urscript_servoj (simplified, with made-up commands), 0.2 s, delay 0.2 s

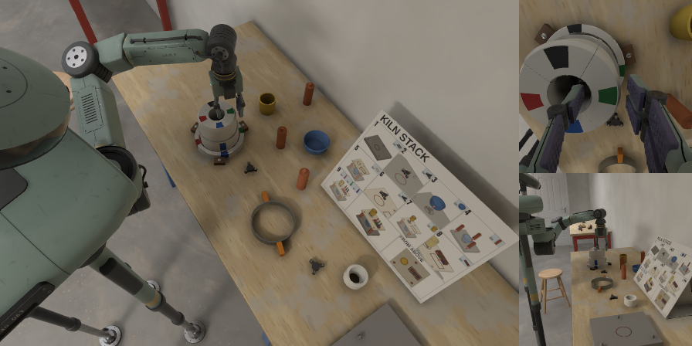R joints -64 103 72 117 -110 -99 69, 631 17 955, 1 -1 -100, 80 -59 2, 51. Torso joints 618. Base. Camera 121 -485 1788, 41 30 -86, 62 -79 1
servoj([-1.1134, 1.7946, 1.2506, 2.0439, -1.9198, -1.7275, 1.2094])
rq_move(147)
set_torso([0.618])
set_base([0.000, 0.000, 0.0000])

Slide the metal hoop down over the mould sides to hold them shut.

servoj([-1.0335, 1.8910, 1.1696, 2.0492, -2.0438, -1.7403, 1.0809])
rq_move(178)
set_base([0.000, 0.000, -0.0001])
